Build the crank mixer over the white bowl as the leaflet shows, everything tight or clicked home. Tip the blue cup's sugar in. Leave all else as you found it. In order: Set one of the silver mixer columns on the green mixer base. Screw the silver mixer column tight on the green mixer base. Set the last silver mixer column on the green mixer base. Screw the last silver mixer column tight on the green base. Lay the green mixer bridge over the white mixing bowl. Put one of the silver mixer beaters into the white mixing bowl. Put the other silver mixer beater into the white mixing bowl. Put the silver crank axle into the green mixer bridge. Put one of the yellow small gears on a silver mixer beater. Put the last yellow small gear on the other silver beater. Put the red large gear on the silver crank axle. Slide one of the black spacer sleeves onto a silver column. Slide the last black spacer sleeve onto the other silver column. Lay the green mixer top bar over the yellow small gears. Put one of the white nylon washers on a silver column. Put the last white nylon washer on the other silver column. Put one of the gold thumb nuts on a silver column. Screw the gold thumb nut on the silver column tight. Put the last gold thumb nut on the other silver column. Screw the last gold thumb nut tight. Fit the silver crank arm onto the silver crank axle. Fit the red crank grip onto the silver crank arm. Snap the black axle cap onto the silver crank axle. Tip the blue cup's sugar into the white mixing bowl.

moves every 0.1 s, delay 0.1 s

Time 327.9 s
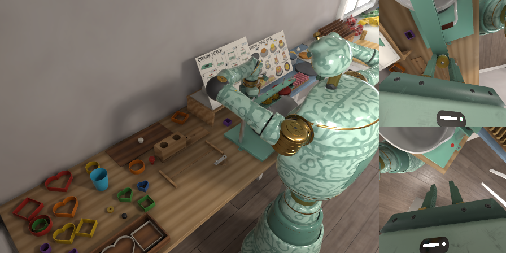C540 R671709592500600500503500600031e737675570 L569718546500600500522500402029e527654488

L499499501500555500500
L499499501500554500500
L500499501500555500500
L501499501500543500500
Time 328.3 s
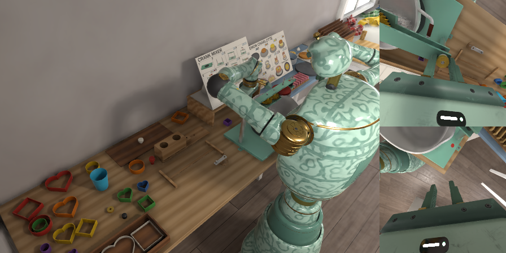C540 R671709592500600500503500600031e737675570 L569718546500600500435500424030e528651488

L501499501500521500500
hold
hold
L501499501500515500500
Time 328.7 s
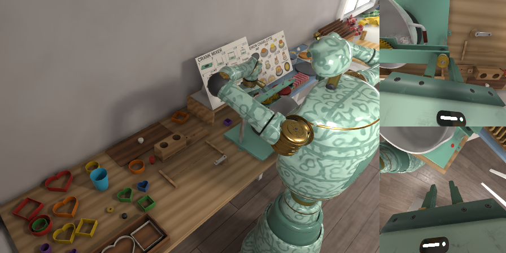C540 R671709592500600500503500600031e737675570 L569718546500600500415500447027e528650488

L501499501500528500500
L502499500500521500500
hold
L501499500501503500500
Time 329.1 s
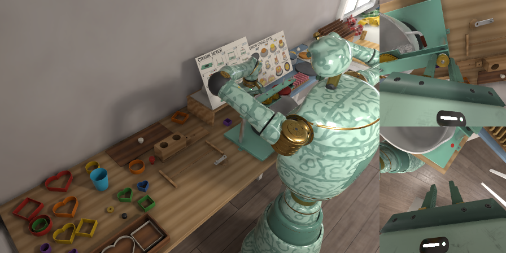C540 R671709592500600500503500600031e737675570 L569718546500600499405500470028e529649488

hold
hold
L501499500500501500520
hold
